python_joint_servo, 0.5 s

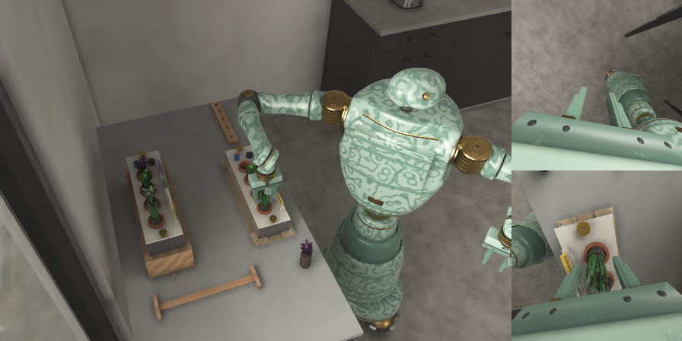R joints 84 75 -80 123 -130 110 -37, 382 -346 150, 0 -1 -100, 76 -65 1, 58. L joints 82 90 -62 126 144 -128 -100, 330 408 242, -1 1 -100, -5 -100 0, 38. Torso joints 351. Base. Camera 1345 172 1438, -60 -35 -72, -50 87 0
right.servo_j([1.460, 1.315, -1.399, 2.144, -2.262, 1.912, -0.650])
right.gripper.move(0.058)
left.servo_j([1.436, 1.563, -1.074, 2.195, 2.519, -2.236, -1.745])
left.gripper.move(0.038)
torso.move(0.351)
base.move(0.000, 0.000, 0.000)

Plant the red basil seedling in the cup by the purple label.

right.servo_j([1.631, 1.156, -1.336, 2.102, -2.260, 2.178, -0.671])
right.gripper.move(0.070)
left.servo_j([1.435, 1.562, -1.075, 2.192, 2.517, -2.235, -1.748])
